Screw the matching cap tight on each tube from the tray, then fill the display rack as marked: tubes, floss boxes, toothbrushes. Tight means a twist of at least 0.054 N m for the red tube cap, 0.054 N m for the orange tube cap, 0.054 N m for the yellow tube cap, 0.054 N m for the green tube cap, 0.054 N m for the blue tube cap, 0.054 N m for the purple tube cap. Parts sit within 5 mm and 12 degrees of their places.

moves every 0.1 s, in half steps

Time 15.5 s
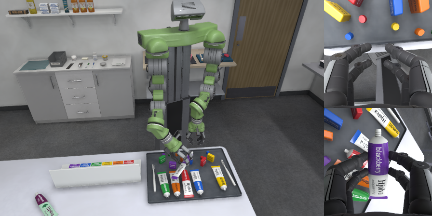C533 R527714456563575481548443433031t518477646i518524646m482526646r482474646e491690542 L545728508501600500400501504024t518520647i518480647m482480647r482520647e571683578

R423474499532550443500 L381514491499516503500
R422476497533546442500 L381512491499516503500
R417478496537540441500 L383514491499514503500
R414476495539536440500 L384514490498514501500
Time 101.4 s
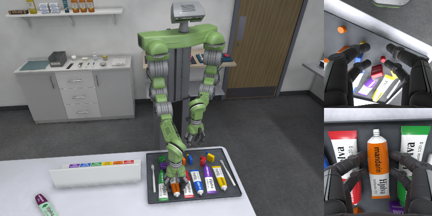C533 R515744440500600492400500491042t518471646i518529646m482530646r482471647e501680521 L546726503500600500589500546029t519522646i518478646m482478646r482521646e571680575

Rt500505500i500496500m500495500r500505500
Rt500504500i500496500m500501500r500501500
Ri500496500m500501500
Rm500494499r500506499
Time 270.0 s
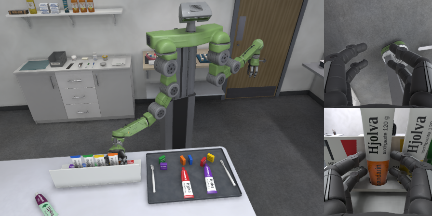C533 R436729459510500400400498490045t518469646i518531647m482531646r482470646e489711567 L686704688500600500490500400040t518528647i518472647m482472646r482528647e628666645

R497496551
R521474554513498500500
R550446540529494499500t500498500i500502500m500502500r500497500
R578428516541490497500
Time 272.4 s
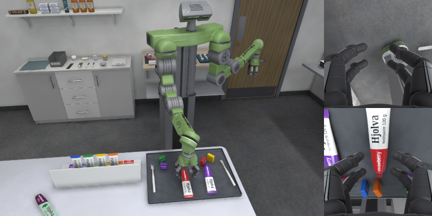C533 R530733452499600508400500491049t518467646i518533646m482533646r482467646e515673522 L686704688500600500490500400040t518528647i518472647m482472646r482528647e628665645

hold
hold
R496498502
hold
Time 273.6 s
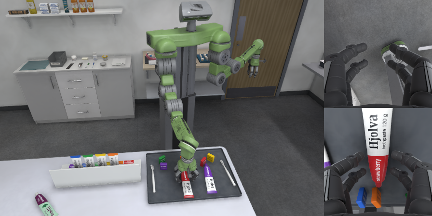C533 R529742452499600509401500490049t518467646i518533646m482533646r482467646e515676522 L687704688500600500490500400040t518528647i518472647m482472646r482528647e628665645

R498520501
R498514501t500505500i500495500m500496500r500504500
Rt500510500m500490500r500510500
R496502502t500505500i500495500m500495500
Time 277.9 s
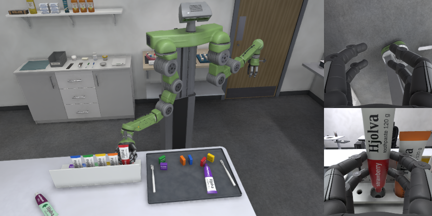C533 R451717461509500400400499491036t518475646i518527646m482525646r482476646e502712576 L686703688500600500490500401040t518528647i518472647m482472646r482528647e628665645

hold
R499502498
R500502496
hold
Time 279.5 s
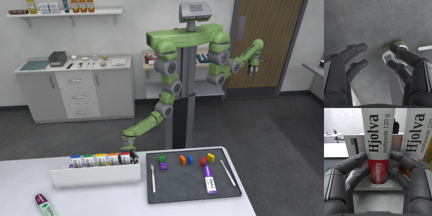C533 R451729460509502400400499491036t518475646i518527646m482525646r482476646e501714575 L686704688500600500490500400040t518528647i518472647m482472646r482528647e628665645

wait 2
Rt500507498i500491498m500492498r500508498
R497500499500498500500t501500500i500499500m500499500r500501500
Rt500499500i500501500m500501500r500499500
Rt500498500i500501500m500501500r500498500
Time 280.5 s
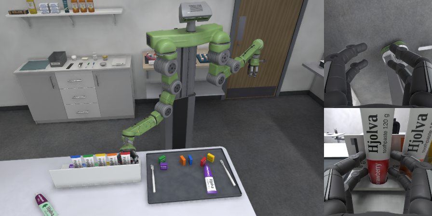C533 R451729460509502400400499491045t519471647i518531647m482529646r482472646e500714574 L686704688500600500490500400040t518528647i518472647m482472646r482528647e628665645

Ri500500499m500502500r500497500
Ri500499500
Rm500501500
hold
hold
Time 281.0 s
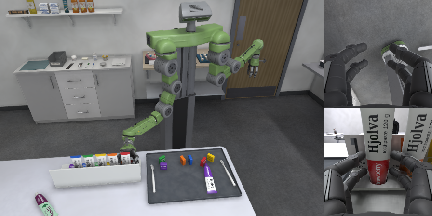C533 R451729460509502400400499491045t519469647i518531647m482530646r482470646e501714575 L686704688500600500490500400040t518528647i518472647m482472646r482528647e628665645

R497500529m500501500
R495500556503500501500
R497496560521500501500
R502492548540500504500t500498500i500502500m500502500r500497500
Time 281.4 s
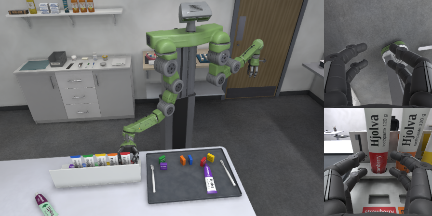C533 R451729469509508401400499491045t519469647i518531647m482531646r482470646e505713579 L686704688500600500490500400040t518528647i518472647m482472646r482528647e628665645

R513492534555500506500
R524494521561500505500t500498500
R530494507564500506500
R532494497565500505500i500501500
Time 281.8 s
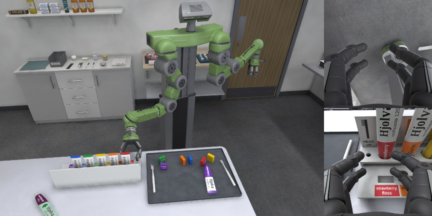C533 R456729475508549413400498490049t519467647i518532647m482532646r482467646e507707581 L686704688500600500490500400040t518528647i518472647m482472646r482528647e628665645

R531496491565500505500
R530498489565500505500
R532496488564500506500
R536496486564500506500
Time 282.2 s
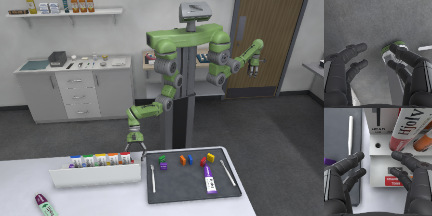C533 R463729474505583445401499490049t519467647i518533647m482532646r482467646e499699570 L686704688500600500490500400040t518528647i518472647m482472646r482528647e628665645

R539498484565500505500
R544498484563500504500e479444398
R556498482558500504500e493444403 Le500500500
R570500480549500504500
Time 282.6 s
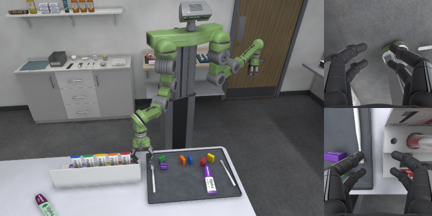C533 R473729471501599487401500490049t519467647i518533647m482532646r482467646e495687550 L686703688500600500490500400040t518528647i518472647m482472646r482528647e628665645

R596502477
R620504476503502501500
R631504480495504498500
R634502481496504497500
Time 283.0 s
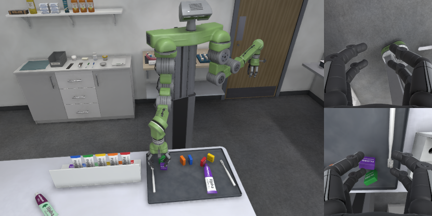C533 R497730466500600497400499491049t519467647i518533647m482532646r482467646e502683543 L686704688500600500490500400040t518528647i518472647m482472646r482528647e628665645

R631504480501504497500e542496476
R631506480505504497500
R631506480509506500500
R631506480511506499500
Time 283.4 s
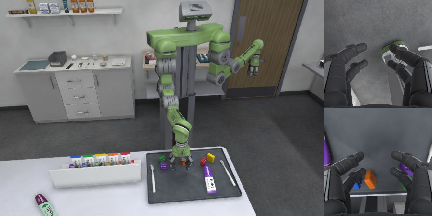C533 R526731462499600500400499495049t519467647i518533647m482532646r482467646e512679536 L686704688500600500490500400040t518528647i518472647m482472646r482528647e628665645

R631508484511504499500
R629510488509504500500
R616510490506502499500e559478458
R597510491
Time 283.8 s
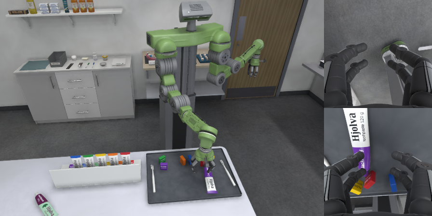C533 R554733459498600508400498497049t519467647i518533647m482532646r482467646e526672525 L687704688500600500490500400040t518528647i518472647m482472646r482528647e628665645

R556506496
hold
hold
hold
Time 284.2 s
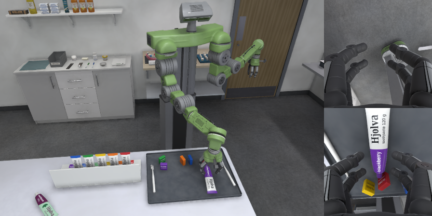C533 R562734458499600508400499497049t519467647i518533647m482532646r482467646e530671523 L687704688500600500490500400040t518528647i518472647m482472646r482528647e628665645

R496500500
hold
R498512501
R497534499501500497500
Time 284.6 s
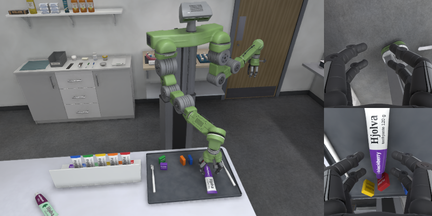C533 R561735458499600508400499497049t519467647i518533647m482532646r482467646e530672523 L687704688500600500490500400040t518528647i518472647m482472646r482528647e628665645

R496544500
R496538500
R496530500
R496520502
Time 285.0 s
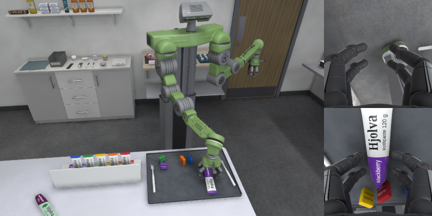C533 R561743458500600509400500497049t519467647i518533647m482532646r482467646e529675523 L686704688500600500490500400040t518528647i518472647m482472646r482528647e628665645

R498512501t500505500i500495500m500495500r500505500
R498506501i500490500r500510500
R498502501t500505500i500495500r500506500
Rt500505500i500495500m500496500r500504500
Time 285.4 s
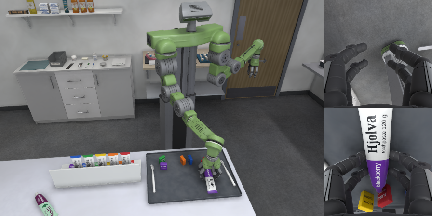C533 R561745458500600508400500497040t519471647i518527647m482528646r482474646e529676523 L687704688500600500490500400040t518528647i518472647m482472646r482528647e628665645

Rt500501500i500501500m500496500r500499500
Rm500496500
Rt500505498i500492498m500495499r500506499
Rt500511497i500485496m500489497r500514497
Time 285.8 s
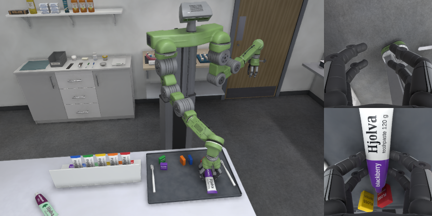C533 R561745458500600508400500497039t519472647i518528647m482525646r482473646e529676523 L687704688500600500490500400040t518528647i518472647m482472646r482528647e628665645

Rt500515495i500479493m500483494r500520494
R495498503t500514496i500480494r500517495
hold
Rm500484495
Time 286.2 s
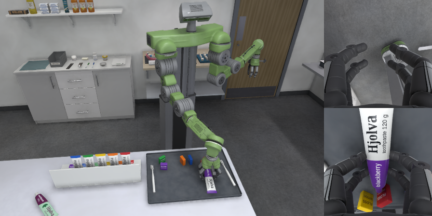C533 R561745458500600508400500497036t519474646i518526646m482524646r482476646e529676523 L687704688500600500490500400040t518528647i518472647m482472646r482528647e628665645

hold
hold
R498476501
R496452502
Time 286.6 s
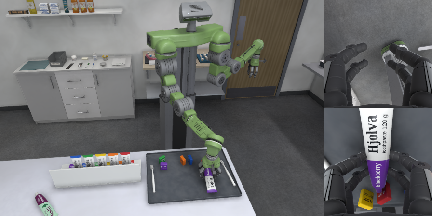C533 R561742458500600508400500497036t519474646i518526646m482524646r482476646e529676523 L687704688500600500490500400040t518528647i518472647m482472646r482528647e628665645

R494424501
R487406500e497462499
R472392499
R456388498500500500500
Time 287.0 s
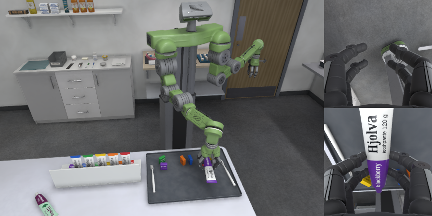C533 R557722458500600508400501497036t519474646i518526646m482524646r482476646e528668524 L687704688500600500490500400040t518528647i518472647m482472646r482528647e628665645

R437392496
R421400495497500499500
R404414497490500498500e454470519
R393428501482500496500
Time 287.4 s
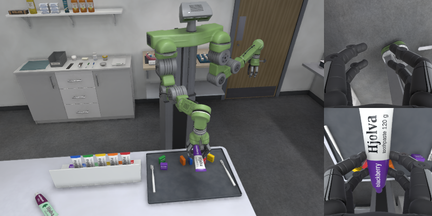C533 R540702457502600502400502497036t519474646i518526646m482524646r482476646e520658527 L687704688500600500490500400040t518528647i518472647m482472646r482528647e628665645

R384442506470500490500
R378454508461500489500
R381470514454498490500
R389480516452494489500
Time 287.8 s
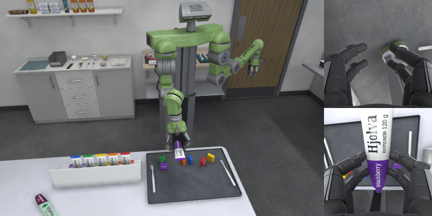C533 R516693458511595472401509494036t519474646i518526646m482524646r482476646e507668541 L686704688500600500490500400040t518528647i518472647m482472646r482528647e628665645

R394492516450492490500
R394496516447492493500
R393504519445492494500
R392510522444490495500
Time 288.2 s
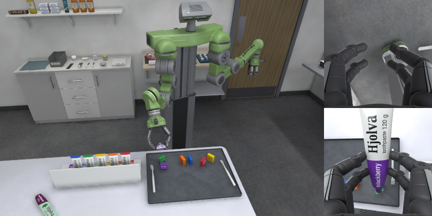C533 R494693461519576438402511483036t519474646i518526646m482524646r482476646e500685559 L686704688500600500490500400040t518528647i518472647m482472646r482528647e628665645

R391518524440490497500
R392524526440492497500
R390532527440494497500
R388540526440496497500
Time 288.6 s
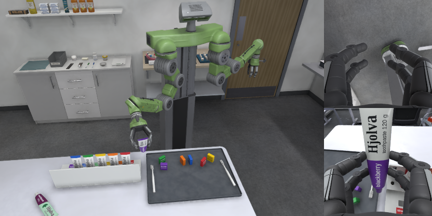C533 R471698467525542413403504474036t519474646i518526646m482524646r482476646e501699574 L686704688500600500490500400040t518528647i518472647m482472646r482528647e628665645

R388550526444498495500
R389560525448502491500
R396562522455502492500
R413558518465502493500
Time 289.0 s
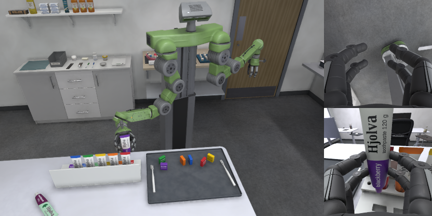C533 R449709472526507404404500474036t519474646i518526646m482524646r482476646e498708574 L686704688500600500490500400040t518528647i518472647m482472646r482528647e628665645

R440542510478502496500
R475518504
hold
R504498500
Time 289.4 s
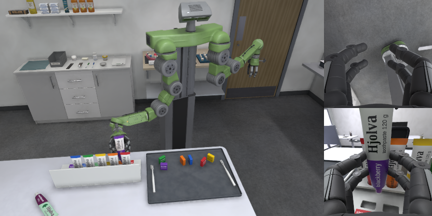C533 R443712473526500403403500474036t519474646i518526646m482524646r482476646e493709572 L686703688500600500490500400040t518528647i518472647m482472646r482528647e628665645

hold
hold
hold
R500502496
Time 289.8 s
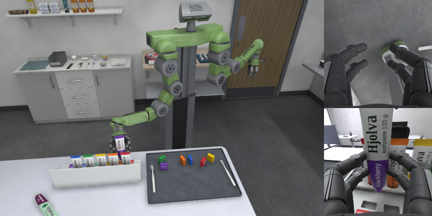C533 R443712473526501403403500474036t519474646i518526646m482524646r482476646e494709572 L686704688500600500490500400040t518528647i518472647m482472646r482528647e628665645

hold
hold
hold
B500499500
Rr500517494 B498492496
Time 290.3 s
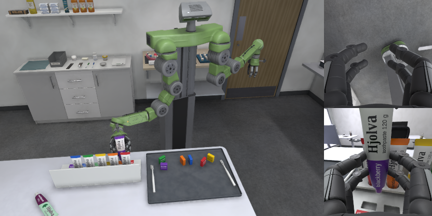C533 R444712472526501403403500474036t519474646i518526646m482524646r482476646e494709572 L686704688500600500490500401040t518528647i518472647m482472646r482528647e628665645

B496479488
B493464480
B491453474
B489446470
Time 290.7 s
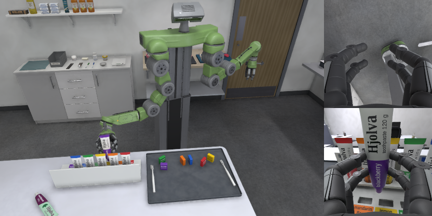C533 R419712475519501402402499481036t519474646i518526646m482525646r482476646e477709571 L675704675500600500484500401040t518528647i518472647m482472646r482528647e615665637

B489443469
B489445470
B490453474
B492464479
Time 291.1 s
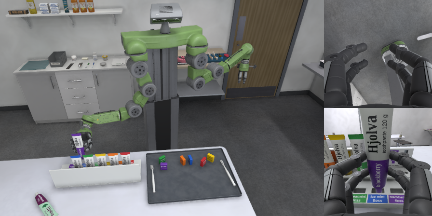C533 R383713481511501401401500489036t519474646i518526646m482525646r482476646e451709572 L655703658501600500475500403040t518528647i518472647m482472646r482528647e594665625

B496477487
B499491494
R511496499500500500500
hold
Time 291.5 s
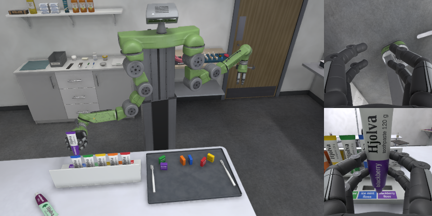C533 R379713483510501400400500490036t519474646i518526646m482525646r482476646e444709573 L653703656500600500474500404040t518528647i518472647m482472646r482528647e589666622

hold
hold
hold
R488506472 B500500500
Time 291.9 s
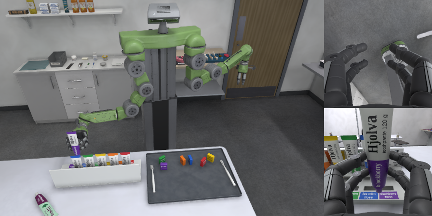C533 R378713482509501400400500491036t519474646i518526646m482525646r482476646e444709573 L653703656500600500474500403040t518528647i518472647m482472646r482528647e589665622

R489508438
R487510410500502500500
R484510394
R485516397
